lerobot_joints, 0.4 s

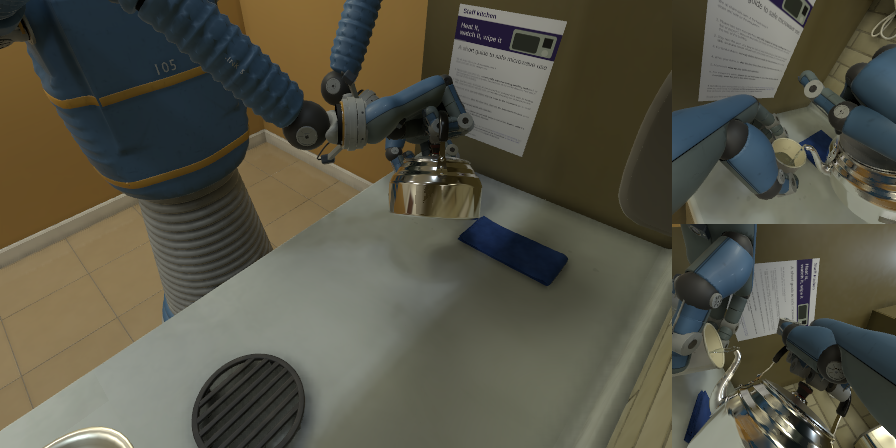R joints 113 -10 28 80 -37 46 -44, 853 239 184, 81 33 -48, -3 85 53, 0, tips 90 159 124, 40 74 91, 9 70 86, -21 66 75. L joints 115 26 22 121 14 71 33, 743 271 59, 70 -41 -59, -50 -87 0, 53, tips 27 -32 198, 42 -112 200, 12 -111 200, -19 -65 105. Torso joints 328. Camera 1126 -358 563, -56 50 -66, 70 71 -6
{"right_j1.pos": 113.1, "right_j2.pos": -10.3, "right_j3.pos": 28.4, "right_j4.pos": 80.1, "right_j5.pos": -37.2, "right_j6.pos": 46.3, "right_j7.pos": -43.5, "right_grip.pos": 0, "right_thumb_x.pos": 89.9, "right_thumb_y.pos": 158.8, "right_thumb_z.pos": 123.9, "right_index_x.pos": 40.2, "right_index_y.pos": 73.7, "right_index_z.pos": 90.9, "right_middle_x.pos": 9.0, "right_middle_y.pos": 70.5, "right_middle_z.pos": 85.6, "right_ring_x.pos": -21.4, "right_ring_y.pos": 66.3, "right_ring_z.pos": 74.8, "left_j1.pos": 114.6, "left_j2.pos": 25.8, "left_j3.pos": 22.5, "left_j4.pos": 120.9, "left_j5.pos": 13.8, "left_j6.pos": 70.9, "left_j7.pos": 33.5, "left_grip.pos": 35, "left_thumb_x.pos": 26.6, "left_thumb_y.pos": -32.2, "left_thumb_z.pos": 198.4, "left_index_x.pos": 41.8, "left_index_y.pos": -111.6, "left_index_z.pos": 199.8, "left_middle_x.pos": 11.6, "left_middle_y.pos": -110.8, "left_middle_z.pos": 200.2, "left_ring_x.pos": -18.5, "left_ring_y.pos": -64.9, "left_ring_z.pos": 104.5, "t1.pos": 327.9}

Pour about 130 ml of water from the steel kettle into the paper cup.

{"right_j1.pos": 114.3, "right_j2.pos": -10.5, "right_j3.pos": 28.3, "right_j4.pos": 80.5, "right_j5.pos": -36.8, "right_j6.pos": 44.4, "right_j7.pos": -43.3, "right_grip.pos": 0, "right_thumb_x.pos": 89.8, "right_thumb_y.pos": 158.8, "right_thumb_z.pos": 123.9, "right_index_x.pos": 40.5, "right_index_y.pos": 75.8, "right_index_z.pos": 90.0, "right_middle_x.pos": 9.0, "right_middle_y.pos": 72.1, "right_middle_z.pos": 84.9, "right_ring_x.pos": -22.4, "right_ring_y.pos": 68.5, "right_ring_z.pos": 74.2, "left_j1.pos": 114.5, "left_j2.pos": 25.8, "left_j3.pos": 22.5, "left_j4.pos": 120.9, "left_j5.pos": 13.7, "left_j6.pos": 70.9, "left_j7.pos": 33.5, "left_grip.pos": 33, "left_thumb_x.pos": 26.6, "left_thumb_y.pos": -34.6, "left_thumb_z.pos": 198.2, "left_index_x.pos": 41.7, "left_index_y.pos": -111.7, "left_index_z.pos": 199.6, "left_middle_x.pos": 11.5, "left_middle_y.pos": -108.9, "left_middle_z.pos": 199.8, "left_ring_x.pos": -18.5, "left_ring_y.pos": -64.9, "left_ring_z.pos": 104.7, "t1.pos": 328.1}
